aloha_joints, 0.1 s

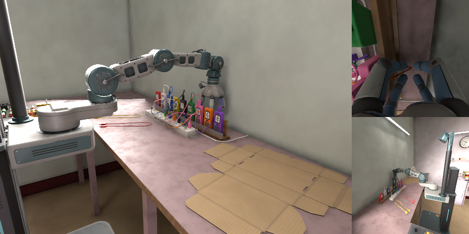R joints 2 5 67 34 0 79 40, 766 -65 74, 0 0 -100, 70 -72 0, 28, tips 0 -23 158, 24 0 157, 0 24 157, -24 0 158. Torso joints 574. Base. Camera -42 -921 416, 54 79 -30, 83 -56 1
[0.028, 0.084, 1.169, 0.595, -0.008, 1.379, 0.692, 0.18, 0.000, -0.023, 0.158, 0.024, 0.000, 0.157, 0.000, 0.024, 0.157, -0.024, 0.000, 0.158, 0.574, 0.000, 0.000, 0.000]

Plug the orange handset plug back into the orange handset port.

[0.025, 0.088, 1.181, 0.613, -0.006, 1.347, 0.690, 0.18, 0.000, -0.023, 0.158, 0.024, 0.000, 0.157, 0.000, 0.024, 0.157, -0.024, 0.000, 0.157, 0.574, 0.000, 0.000, 0.000]
